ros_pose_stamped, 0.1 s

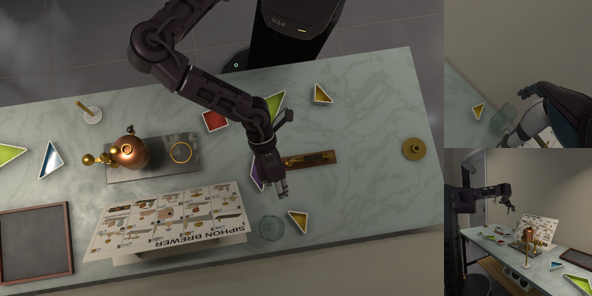R 485 101 276, 13 20 -97, 77 59 23, 81, tips 13 -10 103, 20 89 104, 6 89 105, -8 34 55, -18 32 50. Base. Camera 632 10 1266, -16 -6 -98, -36 93 0
pose: {position: {x: 0.4846, y: 0.1008, z: 0.2756}, orientation: {x: 0.434, y: 0.893, z: 0.121, w: 0.015}}
gripper: {position: 0.0806}
thumb: {thumb_x: 0.0126, thumb_y: -0.0103, thumb_z: 0.1033}
index: {index_x: 0.0201, index_y: 0.0891, index_z: 0.1043}
middle: {middle_x: 0.0056, middle_y: 0.0895, middle_z: 0.1053}
ring: {ring_x: -0.0081, ring_y: 0.0337, ring_z: 0.0555}
little: {little_x: -0.0179, little_y: 0.0323, little_z: 0.0500}
base: {forward: 0.0000, left: 0.0000, turn_left: 0.000}

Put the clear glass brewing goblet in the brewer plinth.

pose: {position: {x: 0.4577, y: 0.0987, z: 0.2518}, orientation: {x: 0.428, y: 0.903, z: 0.038, w: 0.006}}
thumb: {thumb_x: 0.0126, thumb_y: -0.0103, thumb_z: 0.1037}
index: {index_x: 0.0203, index_y: 0.0890, index_z: 0.1043}
middle: {middle_x: 0.0055, middle_y: 0.0896, middle_z: 0.1053}
ring: {ring_x: -0.0081, ring_y: 0.0337, ring_z: 0.0549}
little: {little_x: -0.0175, little_y: 0.0324, little_z: 0.0494}
